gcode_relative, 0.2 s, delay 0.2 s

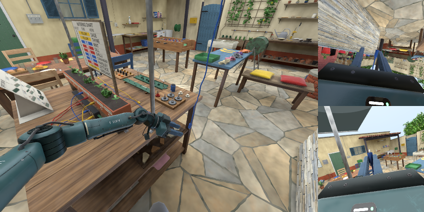R 559 -178 862, 92 24 31, 25 -97 0, 13. L 542 -96 133, 10 -85 -51, 99 12 0, 40. Base. Head 0 35. Camera 117 0 579, 82 0 -58, 0 -100 0

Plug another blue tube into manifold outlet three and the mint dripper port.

T1 G91 G1 X0.0 Y0.0 Z0.0 A0.0 B0.0 C0.0 S0.3
